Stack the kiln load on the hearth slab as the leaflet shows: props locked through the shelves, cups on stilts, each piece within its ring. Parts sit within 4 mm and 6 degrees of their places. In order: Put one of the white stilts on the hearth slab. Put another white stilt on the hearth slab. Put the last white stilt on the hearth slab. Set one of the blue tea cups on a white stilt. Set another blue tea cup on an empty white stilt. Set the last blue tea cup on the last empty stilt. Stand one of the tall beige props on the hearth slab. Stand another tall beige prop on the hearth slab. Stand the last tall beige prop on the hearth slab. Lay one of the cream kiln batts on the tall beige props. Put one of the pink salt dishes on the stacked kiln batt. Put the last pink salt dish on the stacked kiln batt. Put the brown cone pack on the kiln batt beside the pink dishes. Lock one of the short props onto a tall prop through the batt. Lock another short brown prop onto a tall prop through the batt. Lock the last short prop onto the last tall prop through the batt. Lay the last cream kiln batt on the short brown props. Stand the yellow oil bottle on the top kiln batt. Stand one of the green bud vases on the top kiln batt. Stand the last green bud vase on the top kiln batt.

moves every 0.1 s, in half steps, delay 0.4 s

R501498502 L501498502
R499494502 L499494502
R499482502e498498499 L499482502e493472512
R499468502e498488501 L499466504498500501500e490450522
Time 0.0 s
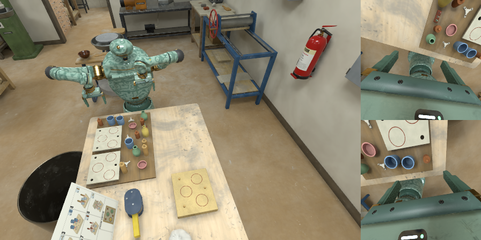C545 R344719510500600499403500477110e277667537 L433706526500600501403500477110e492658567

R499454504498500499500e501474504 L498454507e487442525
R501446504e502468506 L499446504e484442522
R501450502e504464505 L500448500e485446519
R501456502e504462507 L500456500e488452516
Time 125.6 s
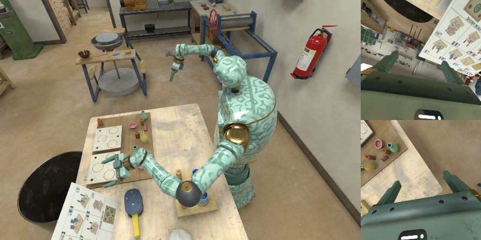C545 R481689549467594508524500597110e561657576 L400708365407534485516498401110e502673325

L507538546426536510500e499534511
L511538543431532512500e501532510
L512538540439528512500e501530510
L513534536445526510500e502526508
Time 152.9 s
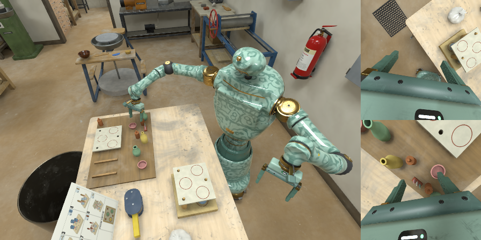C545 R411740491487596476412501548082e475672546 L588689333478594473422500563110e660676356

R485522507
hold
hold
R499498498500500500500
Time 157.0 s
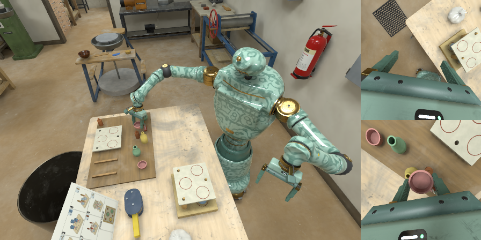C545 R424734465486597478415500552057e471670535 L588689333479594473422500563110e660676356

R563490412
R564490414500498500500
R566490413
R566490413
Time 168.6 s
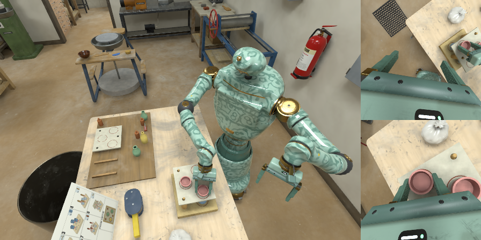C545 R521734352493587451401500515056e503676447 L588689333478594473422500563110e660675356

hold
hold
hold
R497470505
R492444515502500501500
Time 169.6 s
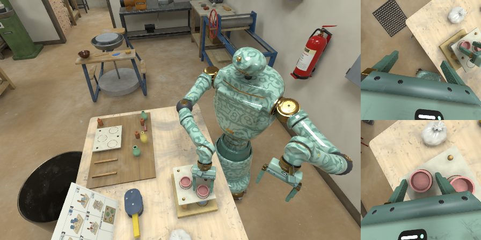C545 R519727354493587451401501515072e497671450 L588689333478594473422500563110e660675356

R438508594513494500494
R438510594512494498495
R438512594510494499494
R438512594513494500494
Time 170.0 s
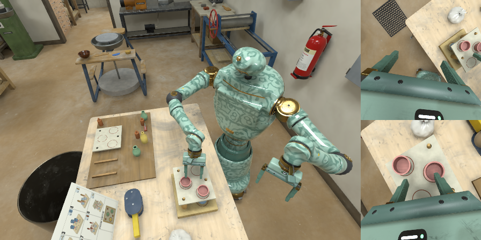C545 R506724373495590457401499511063e482669466 L588689333478594473422500563110e660676356

R438512594513494500494
R438512592511494501495e473494585
R438514592510494499493
R438512594512494498500
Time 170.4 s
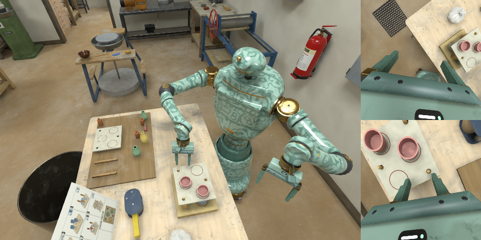C545 R493727393497593463400499506052e472669484 L588689333478594473422500563110e660676356

R438512594513494500497
R438512592511494501500
R438512592510494499500
R438510594511494501500
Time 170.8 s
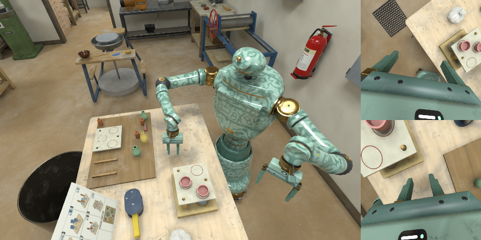C545 R481729410498595469400498502041e468668498 L588689333478594473422500563110e660676356

R438510592511494501500
R438510592513494500500
R438510592511494501500
R438510592511494501500
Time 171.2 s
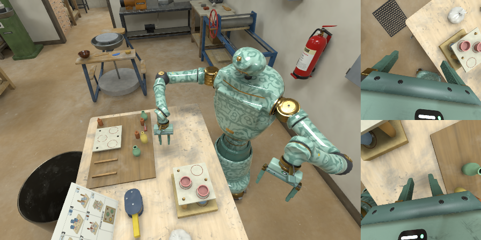C545 R467731430499597477400499498038e467669515 L588689333478594473422500563110e660676356

R438512592510496499500
R439510589510496499500
R439510589511494501500
R440512591511494501500e512494532
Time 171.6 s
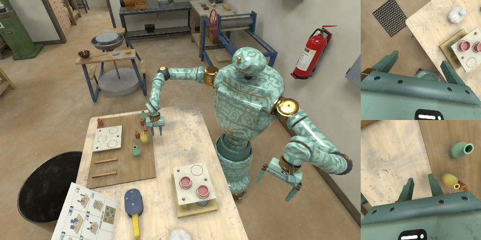C545 R452734453500599485400498492038e470670532 L588689333478594473422500563110e660676356

R441518589509494502500
R446538579509496502500
R455558566509496502500
R468558547
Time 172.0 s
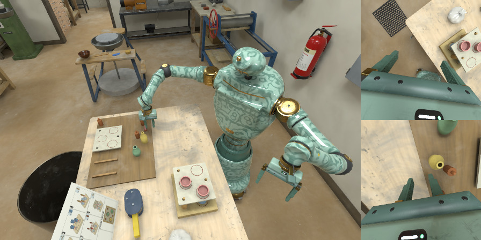C545 R438736473501600493401500488038e472669541 L588689333478594473422500563110e660676356

R481546529502498501500
R491524513
R497508505
R500500500
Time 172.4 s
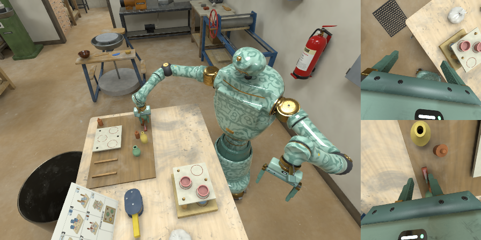C545 R428746490501600499401501484038e473672542 L588689333478594473422500563110e660676356

hold
hold
hold
R502526499501502502500
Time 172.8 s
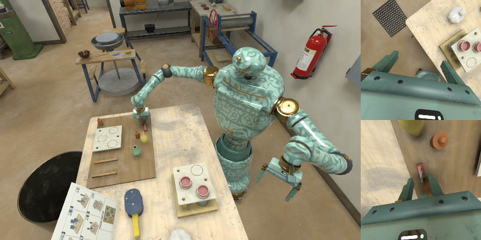C545 R426751492500600500401500483038e473673542 L588689333478594473422500563110e660676356

R502556499
R501566502
R500558500
R501544502
R500532500
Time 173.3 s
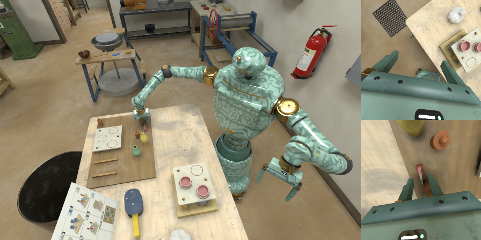C545 R426755492500600500401500484038e473674541 L588689333478594473422500563110e660675356

R500516500
hold
hold
R500502500500500500479
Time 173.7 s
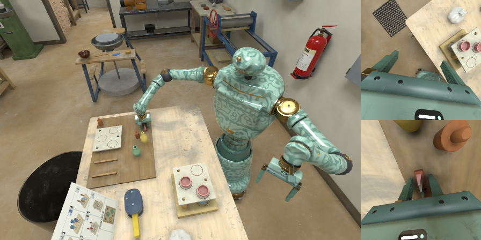C545 R426767492500600500401500484038e472679537 L588689333478594473422500563110e660676356

hold
hold
hold
hold
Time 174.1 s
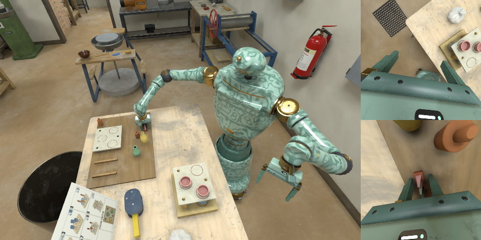C545 R426767492500600500401500484037e472679537 L588689333478594473422500563110e660676356

hold
R501474502500500500504
R501440502
R501412502e503462524
R503398497
R512400486
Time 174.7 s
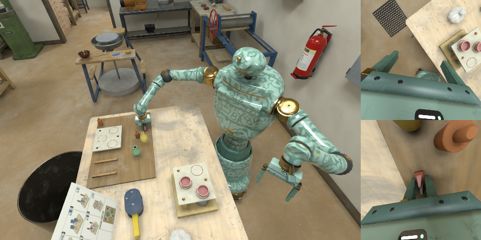C545 R426767492500600500401500484021e472679537 L588689333478594473422500563110e660676356

R527412471
R547442448
R562470429
R570486419
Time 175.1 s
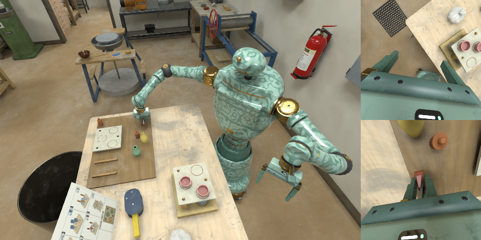C545 R426748492499600500401499484021e473673542 L588689333478594473422500563110e660676356

R571490416
R571492418e483492449
R570492419
R570490419
